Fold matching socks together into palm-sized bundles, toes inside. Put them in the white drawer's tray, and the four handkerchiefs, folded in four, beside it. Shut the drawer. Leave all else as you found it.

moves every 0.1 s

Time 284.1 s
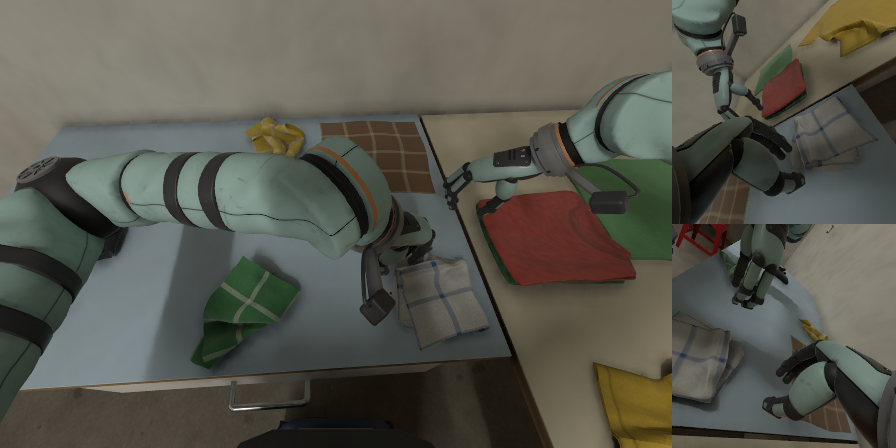C555 R551585319499600500409499541029t513518605i518560605m504560605e622532258 L518585294500600500414500449029t512481605i518440605m503440606e427557297 E500538

R499498520500515498500t500498500i500502500m500502500 L469499517500486499500t500502500i500498500m500498499
R499498523501516499500 L470498521500485500500
R498499526501517500500t500498500i500502500m500502500 L469498526500485500500t500502500m500498500
R497499528501518500500 L469499529500484500500i500499500e476501490
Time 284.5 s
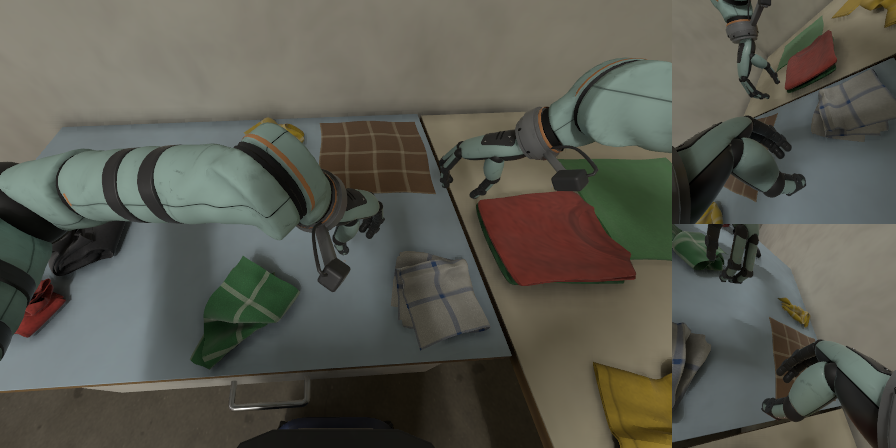C555 R551585330500600499422500562033t512517604i518562605m504562605e619533263 L505585304501600500427501432032t512483605i518438605m503438605e414556294 E500538

R497498530501518500500t500498500i500502500m500502500 L469499531500484501500t500502500i500498500m500498500e479501491
R497497530501518500500 L471498531500484500500m500499500
R497499528500518499500t500498500i500502500m500502500 L473499530501485500500t500502500i500498500m500498500
R497498525501517499500 L476499527501486501500m500499500
